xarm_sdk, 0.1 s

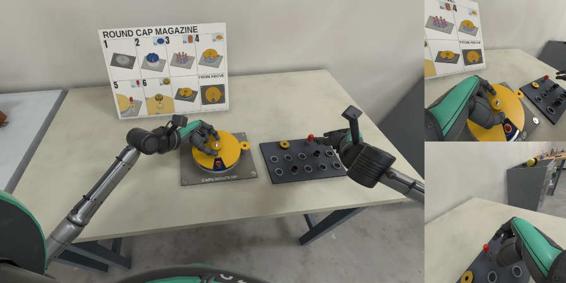R 537 -207 83, 55 45 -71, 64 -77 0, 15, tips 15 26 124, 15 67 126, 6 44 74, -10 40 66, -22 39 60. L 453 99 63, 7 -73 -68, -99 -10 0, 28, tips 16 -18 124, 15 -79 125, 6 -44 71, -10 -41 63, -22 -40 56. Base. Head 13 49. Camera 93 18 532, 61 15 -78, 23 -97 -1
right.set_servo_cartesian([537.3, -206.8, 83.0, 179.8, -45.0, 39.7])
right.set_gripper_position(129)
right.move_thumb(15.4, 26.1, 124.4)
right.move_index(15.4, 67.5, 125.7)
right.move_middle(5.9, 43.7, 74.5)
right.move_ring(-9.8, 40.0, 66.2)
right.move_little(-21.6, 39.2, 59.8)
left.set_servo_cartesian([452.7, 99.2, 63.5, 179.6, -46.8, -83.8])
left.set_gripper_position(245)
left.move_thumb(15.6, -18.4, 124.3)
left.move_index(15.1, -78.6, 124.7)
left.move_middle(6.5, -43.7, 70.9)
left.move_ring(-10.1, -40.7, 62.9)
left.move_little(-21.9, -40.3, 56.3)
base.move(0.0, 0.0, 0.0)
head.move(13.5, 48.6)

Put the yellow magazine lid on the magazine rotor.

right.set_servo_cartesian([537.1, -206.7, 83.1, 179.8, -45.0, 39.8])
right.set_gripper_position(126)
right.move_thumb(15.5, 25.4, 124.4)
right.move_index(14.9, 66.7, 125.7)
right.move_middle(6.1, 43.3, 74.4)
right.move_ring(-9.9, 40.1, 66.4)
right.move_little(-21.3, 39.3, 59.1)
left.set_servo_cartesian([453.2, 106.4, 78.2, 179.6, -46.8, -83.3])
left.set_gripper_position(230)
left.move_thumb(14.6, -20.4, 124.3)
left.move_index(15.0, -77.6, 125.7)
left.move_middle(6.5, -43.8, 73.4)
left.move_ring(-10.1, -39.7, 65.9)
left.move_little(-21.0, -39.3, 59.3)
